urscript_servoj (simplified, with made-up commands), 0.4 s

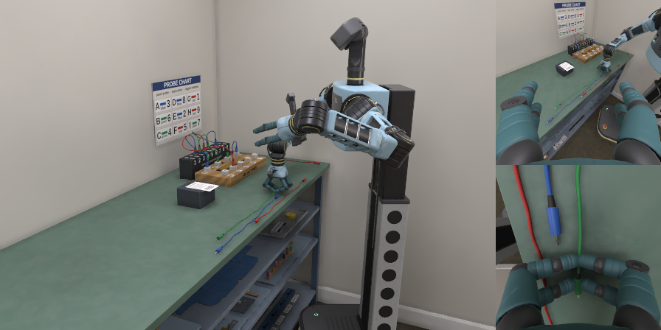R joints 38 46 -74 120 49 -87 96, 330 -134 -4, 0 0 -100, 90 -43 0, 0, tips 19 -5 107, 19 6 108, -19 10 108, -19 -10 108. L joints 139 106 -111 82 -37 103 -160, 362 462 391, 31 -86 -40, -94 -34 0, 112, tips 19 66 131, 19 -66 131, -19 -66 131, -19 66 131. Torso joints 773. Base. Camera 443 1759 685, 1 -96 -28, -100 -1 0
right: servoj([0.6718, 0.7978, -1.3000, 2.0967, 0.8480, -1.5218, 1.6726])
right: rq_move(255)
right: set_thumb([0.019, -0.005, 0.107])
right: set_index([0.019, 0.006, 0.108])
right: set_middle([-0.019, 0.010, 0.108])
right: set_ring([-0.019, -0.010, 0.108])
left: servoj([2.4207, 1.8425, -1.9453, 1.4299, -0.6473, 1.8012, -2.7946])
left: rq_move(0)
left: set_thumb([0.019, 0.066, 0.131])
left: set_index([0.019, -0.066, 0.131])
left: set_middle([-0.019, -0.066, 0.131])
left: set_ring([-0.019, 0.066, 0.131])
set_torso([0.773])
set_base([0.000, 0.000, 0.0000])

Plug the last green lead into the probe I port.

right: servoj([0.7408, 0.8629, -1.3019, 2.1982, 0.8701, -1.6094, 1.5208])
right: set_thumb([0.019, 0.004, 0.100])
right: set_index([0.019, -0.009, 0.094])
right: set_middle([-0.019, -0.005, 0.095])
right: set_ring([-0.019, 0.005, 0.095])
left: servoj([2.4207, 1.8440, -1.9448, 1.4313, -0.6477, 1.8013, -2.7942])
set_base([0.000, 0.000, -0.0001])
